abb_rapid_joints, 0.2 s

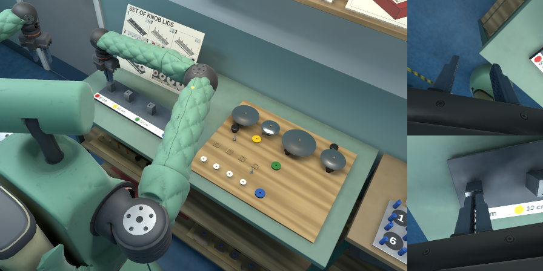R joints 93 -16 -96 77 95 -83 90, 602 449 82, 0 0 -100, 5 -100 0, 4. L joints 105 105 -92 123 93 -102 47, 450 663 183, 0 0 -100, 48 -88 0, 48. Torso joints 590. Base. Camera -149 -531 1124, 54 34 -77, 57 -82 4
T_ROB_R: MoveAbsJ [93.5,-16.0,-96.0,76.8,94.7,-83.4,89.8], vmax, fine, tool0;
T_ROB_R: g_MoveTo 4.0;
T_ROB_L: MoveAbsJ [105.1,105.2,-92.5,123.2,93.0,-102.2,47.0], vmax, fine, tool0;
T_ROB_L: g_MoveTo 48.2;
Set_torso [590.2];
Set_base [0.0,0.0,0.0];

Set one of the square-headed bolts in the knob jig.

T_ROB_R: MoveAbsJ [93.4,-16.1,-96.1,76.7,94.6,-83.4,89.8], vmax, fine, tool0;
T_ROB_R: g_MoveTo 20.0;
T_ROB_L: MoveAbsJ [105.1,105.1,-92.5,123.2,93.0,-102.2,47.0], vmax, fine, tool0;
